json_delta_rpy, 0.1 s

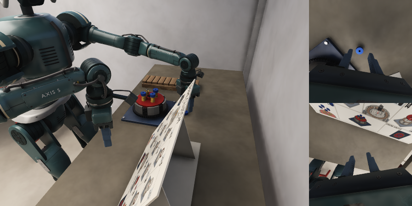R 448 -257 137, -1 0 -100, 49 -87 0, 35. L 632 115 44, 0 0 -100, 70 -72 0, 46. Base. Camera 723 -650 531, -26 81 -52, 96 28 -3

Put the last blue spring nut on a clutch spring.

{"left": {"position": {"x": -0.4, "y": 1.0, "z": -7.7}}}
